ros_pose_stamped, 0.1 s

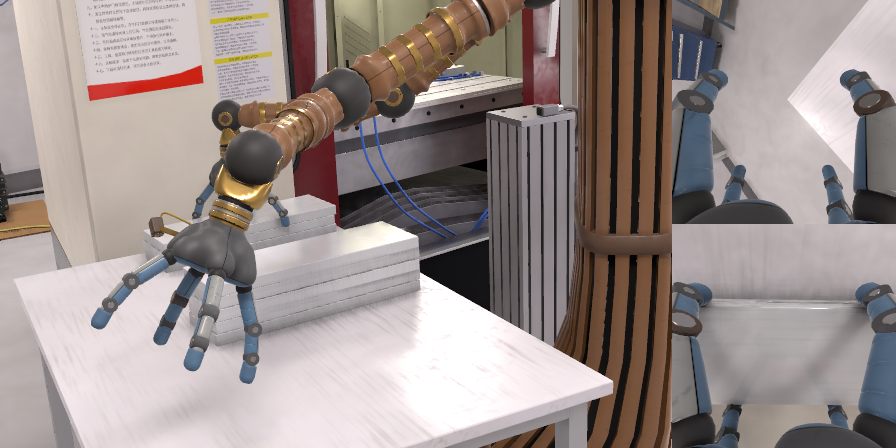R 833 -108 58, 0 0 -100, 100 -7 0, 195, tips 0 -125 169, 125 -1 169, 0 119 173, -116 0 176. L 586 997 226, 35 45 -82, 53 -82 -22, 195, tips 0 110 179, 110 0 179, 0 -110 179, -110 0 179. Camera 121 2116 747, 19 -94 -29, -98 -18 -7
right_pose: {position: {x: 0.8327, y: -0.1082, z: 0.0582}, orientation: {x: 0.730, y: 0.683, z: -0.001, w: 0.001}}
right_gripper: {position: 0.1954}
right_thumb: {thumb_x: 0.0000, thumb_y: -0.1250, thumb_z: 0.1690}
right_index: {index_x: 0.1250, index_y: -0.0006, index_z: 0.1692}
right_middle: {middle_x: -0.0001, middle_y: 0.1192, middle_z: 0.1732}
right_ring: {ring_x: -0.1163, ring_y: 0.0002, ring_z: 0.1756}
left_pose: {position: {x: 0.5864, y: 0.9970, z: 0.2255}, orientation: {x: -0.924, y: -0.239, z: -0.237, w: 0.182}}
left_gripper: {position: 0.1954}
left_thumb: {thumb_x: 0.0000, thumb_y: 0.1097, thumb_z: 0.1788}
left_index: {index_x: 0.1098, index_y: 0.0000, index_z: 0.1788}
left_middle: {middle_x: 0.0000, middle_y: -0.1098, middle_z: 0.1788}
left_ring: {ring_x: -0.1098, ring_y: 0.0000, ring_z: 0.1788}

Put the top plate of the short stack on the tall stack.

right_pose: {position: {x: 0.8328, y: -0.1080, z: 0.0581}, orientation: {x: 0.729, y: 0.684, z: -0.001, w: 0.000}}
right_thumb: {thumb_x: 0.0000, thumb_y: -0.1120, thumb_z: 0.1750}
right_index: {index_x: 0.1060, index_y: 0.0004, index_z: 0.1772}
right_middle: {middle_x: -0.0001, middle_y: 0.0982, middle_z: 0.1812}
right_ring: {ring_x: -0.0973, ring_y: 0.0002, ring_z: 0.1816}
left_pose: {position: {x: 0.5865, y: 0.9970, z: 0.2255}, orientation: {x: -0.924, y: -0.239, z: -0.237, w: 0.182}}
